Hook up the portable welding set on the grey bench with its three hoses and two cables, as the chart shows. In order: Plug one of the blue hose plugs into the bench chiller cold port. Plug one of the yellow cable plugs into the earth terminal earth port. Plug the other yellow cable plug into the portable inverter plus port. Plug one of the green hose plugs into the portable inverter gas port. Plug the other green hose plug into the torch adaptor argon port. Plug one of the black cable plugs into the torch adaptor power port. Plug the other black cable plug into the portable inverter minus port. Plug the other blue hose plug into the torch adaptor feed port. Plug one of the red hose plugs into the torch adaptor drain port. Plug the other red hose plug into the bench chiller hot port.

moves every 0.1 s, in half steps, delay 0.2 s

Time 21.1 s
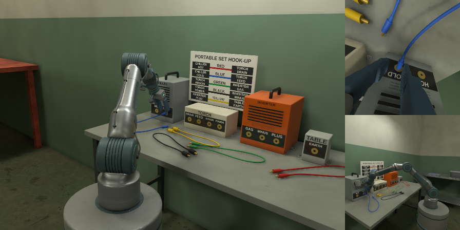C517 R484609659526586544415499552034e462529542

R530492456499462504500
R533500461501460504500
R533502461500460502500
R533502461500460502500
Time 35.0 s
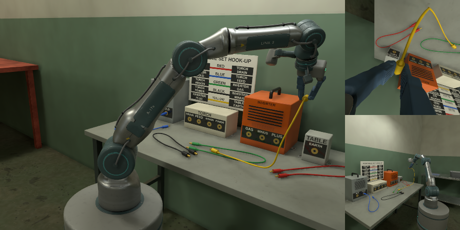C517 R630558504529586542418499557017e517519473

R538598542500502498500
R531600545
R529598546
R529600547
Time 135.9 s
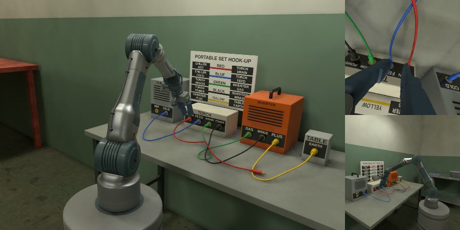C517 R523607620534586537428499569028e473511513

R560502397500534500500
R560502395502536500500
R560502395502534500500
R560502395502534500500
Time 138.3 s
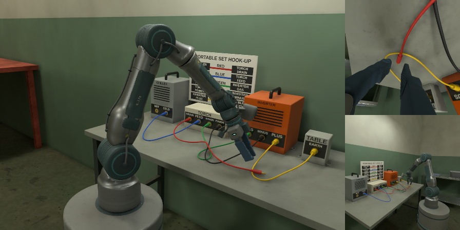C517 R587620513550586489538490592028e489506485

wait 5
R498496500
hold
hold
hold
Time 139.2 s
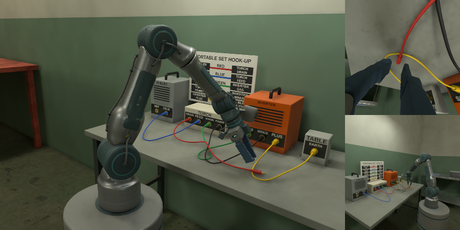C517 R587620513551585488538490592028e489506486

R513500495500500500503
R531502490500500500503
R550506485500500500503
R558512481500500500503
R552530482500500498503
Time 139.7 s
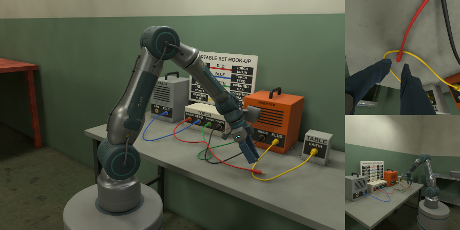C517 R592621512550586488538490592028e493507486

R536546487
R515550493
R502540498
R488522502
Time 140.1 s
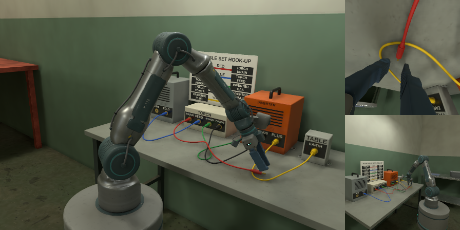C517 R601629509551585488539490592031e502512488

R481506506
R475498507
R475500507
R479500508
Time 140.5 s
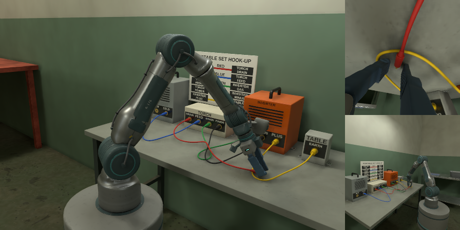C517 R597632510551585488538490592031e502512489

R481502506
hold
hold
R498500500
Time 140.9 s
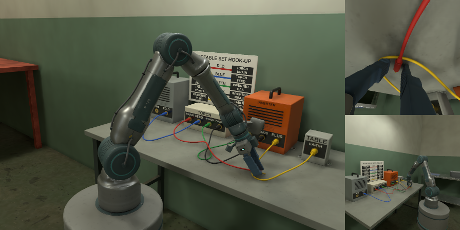C517 R595633511551585488538490592031e501511490

R498500500502500500469
hold
hold
R498498498500500500500
hold
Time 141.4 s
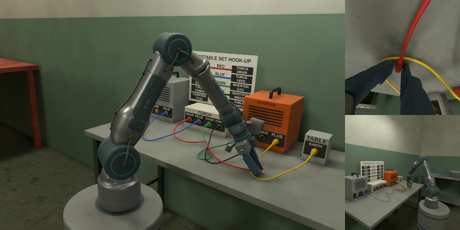C517 R595633511551585489538489592013e501512490

hold
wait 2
R500494512
R504492524
R507494529
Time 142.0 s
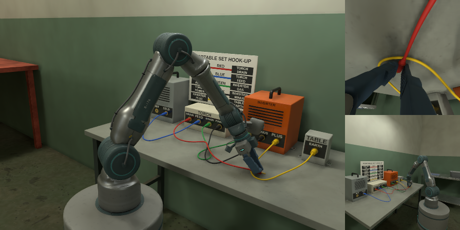C517 R595633511551585489538489592012e501512490

R504500524500500500514
R503500514500500500513
hold
hold
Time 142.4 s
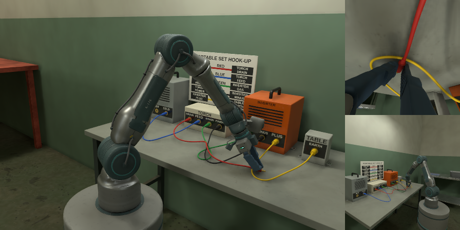C517 R596633516551585488538490592012e502513492

hold
R498496502
R499496504
R499500504500502500500
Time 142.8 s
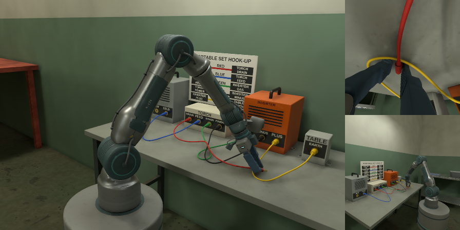C517 R597633517551585488538490592025e503513492

R496504503502502502500
R496504503502502502500
hold
R496504501500500500475
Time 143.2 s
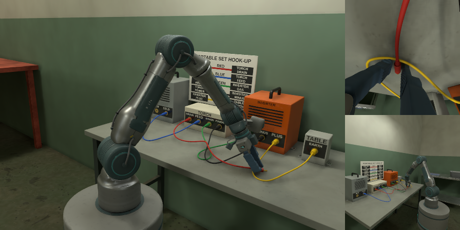C517 R597633517550586488539490591025e503513493

hold
hold
hold
R498502502
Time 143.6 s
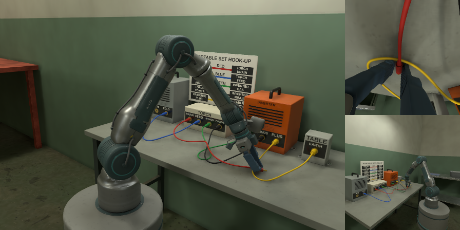C517 R596633517550586488539490591013e503513493

hold
hold
hold
hold
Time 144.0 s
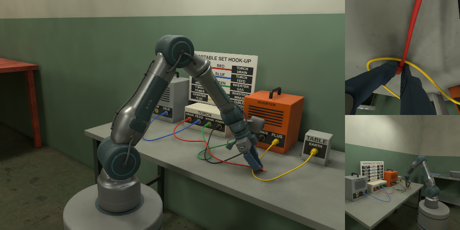C517 R596633517550586488539490591013e503513493

R496480503
R495454505
R481422516502496500500
R463408529500492500500
R444410547500486500500
R432424559498482500500
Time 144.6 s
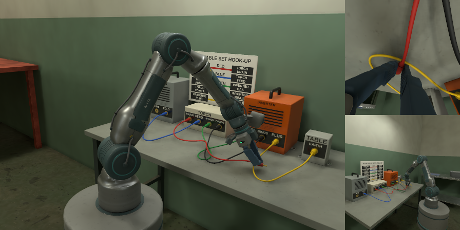C517 R593621521550586490537490592013e495509490

R425436567498480500500
R421440570498480500500
R419442570498480500500
R419442570500480500500
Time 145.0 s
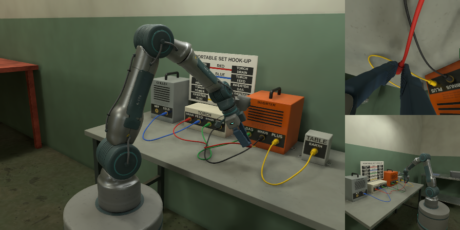C517 R581609532552585494526491596013e481504487

R419442570500480500500
R420444572500480502500
R418448574498478502500
R419454576498478500500
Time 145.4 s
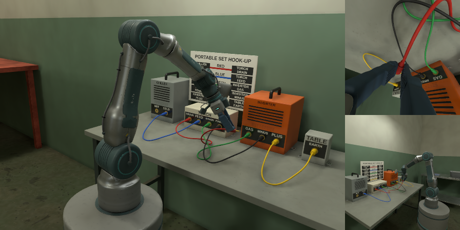C517 R563596548553585501511492599013e471502484

R417464580500478500500
R418476584500478500500
R419486588498476500500
R419494590498476500500
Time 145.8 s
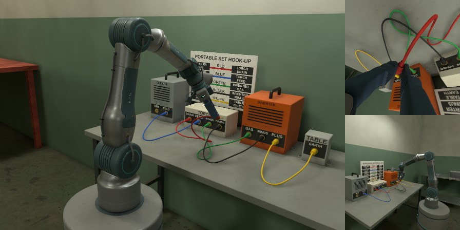C517 R549589561552585507498493600013e467501483

R419498590500476500500
R419500590500476500500
R419500590500476500500
R419500592500476500500
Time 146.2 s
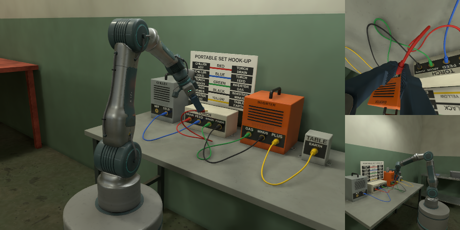C517 R533588579551585514482495598013e466502489

R419498592500476500500
R419500590500476500500
R419500590500476500500
R421502590500476500500
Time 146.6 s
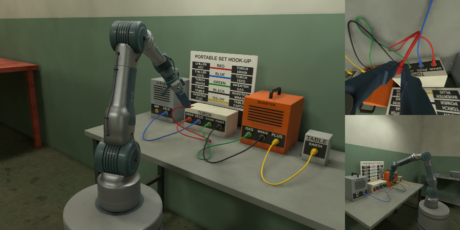C517 R517588598549585521466497594013e464504498

R423506592500476500500
R425514591500476500500
R427520591502478500500
R431526590502478500500
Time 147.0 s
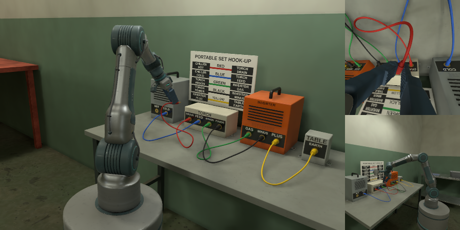C517 R500590619545585528450498586013e462508510

R434532592502478500500
R436536591500478500500
R436538591500478500500
R438538591502478500500
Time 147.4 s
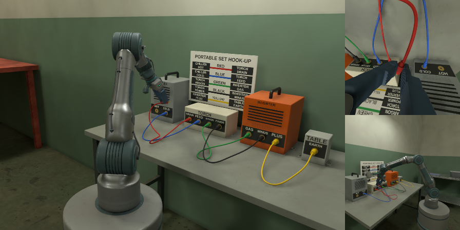C517 R488595635542584534439499579013e458516524

R438538591502478500500
R438538591502478500500
R441544590502478498500
R451550584502480498500
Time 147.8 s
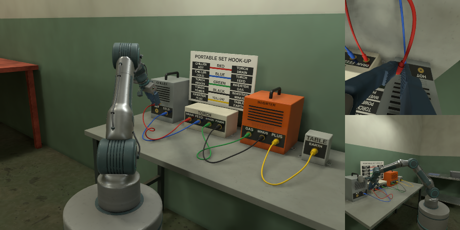C517 R473604656536585539427500568013e454527539

R468558567502486500500
R484560548502490502500
R497548529
R505534513
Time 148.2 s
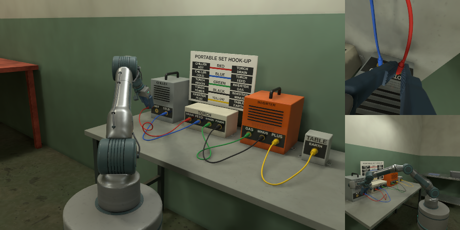C517 R465616671533584543420501560013e451541550

R505516503502500500500
R506508499
R504500497
hold
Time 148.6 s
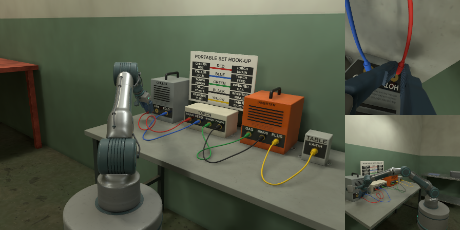C517 R466621673532584544419500559013e452544553

hold
R500496498
hold
hold
hold
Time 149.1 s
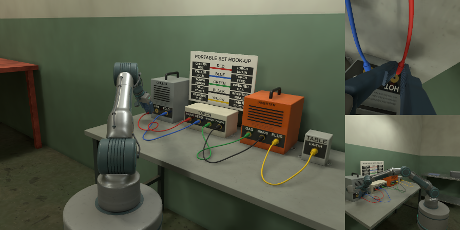C517 R466621673533584544420500559013e452544553

hold
R501496496
R503496493
hold
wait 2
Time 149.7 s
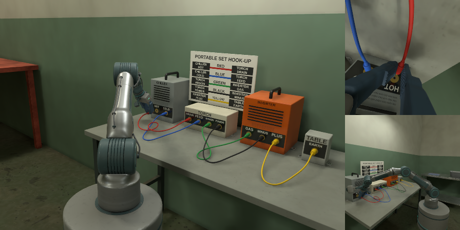C517 R466621673533584544419500559013e452543552

R506496499
R508494501498498502500
R508494501
hold
hold
